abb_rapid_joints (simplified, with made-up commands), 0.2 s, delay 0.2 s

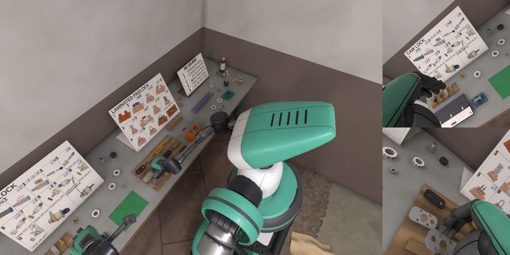R joints 73 5 -89 91 26 -91 91, 480 108 67, 5 -1 -100, 99 -10 5, 27, tips 15 24 124, 24 66 125, 6 66 126, -10 40 60, -21 40 54. L joints -1 67 63 114 81 -111 3, 328 499 381, 0 0 -100, -100 0 0, 96, tips 15 12 123, 21 -106 124, 4 -106 125, -13 -107 122, -28 -104 102. Torso joints 253. Base. Camera 12 469 1127, 37 -52 -77, -82 -57 0
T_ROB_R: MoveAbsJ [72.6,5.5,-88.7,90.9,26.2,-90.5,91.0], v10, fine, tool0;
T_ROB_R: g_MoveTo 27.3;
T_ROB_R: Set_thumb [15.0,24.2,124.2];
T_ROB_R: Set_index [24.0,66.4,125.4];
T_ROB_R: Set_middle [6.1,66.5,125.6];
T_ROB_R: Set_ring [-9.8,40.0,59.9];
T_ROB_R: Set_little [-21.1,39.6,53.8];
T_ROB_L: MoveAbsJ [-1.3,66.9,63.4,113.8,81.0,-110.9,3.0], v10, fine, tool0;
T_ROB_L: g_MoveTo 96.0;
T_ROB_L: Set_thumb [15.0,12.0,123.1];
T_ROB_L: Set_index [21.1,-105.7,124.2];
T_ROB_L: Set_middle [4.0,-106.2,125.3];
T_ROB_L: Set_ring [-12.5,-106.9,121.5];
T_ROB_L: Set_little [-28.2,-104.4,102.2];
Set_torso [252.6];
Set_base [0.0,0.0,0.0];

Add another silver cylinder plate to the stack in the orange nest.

T_ROB_R: MoveAbsJ [73.1,23.4,-87.4,105.9,27.9,-87.9,87.5], v400, fine, tool0;
T_ROB_R: g_MoveTo 12.6;
T_ROB_R: Set_thumb [16.1,38.4,120.8];
T_ROB_R: Set_index [23.1,59.4,123.5];
T_ROB_R: Set_middle [6.5,60.0,123.5];
T_ROB_R: Set_ring [-9.8,41.0,56.9];
T_ROB_R: Set_little [-21.1,40.6,51.8];
T_ROB_L: MoveAbsJ [-1.4,66.8,63.3,113.8,80.9,-110.8,2.9], v10, fine, tool0;
Set_torso [253.5];
Set_base [-0.1,0.1,0.0];
